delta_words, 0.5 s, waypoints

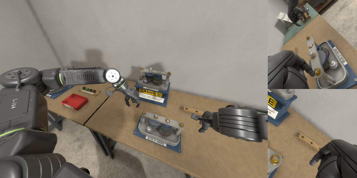R 300 378 210, 0 100 1, 56 -1 83, 19, tips 12 17 104, 13 62 106, 5 36 62, -8 34 55, -18 33 50. L -5 380 334, 1 100 0, -98 1 20, 20, tips 13 -17 104, 13 -62 105, 5 -36 62, -8 -34 55, -18 -33 50. Base. Camera 577, 0 62 79, 100 0 0

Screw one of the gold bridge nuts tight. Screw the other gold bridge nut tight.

R right 53 up 26 near 50 ccw 12 open 1t500500500i500500499m500500500r500500500l500500500 L left 72 up 27 away 1 ccw 19 tipleft 1t500500500i500500500m500500500r500500500l500500499
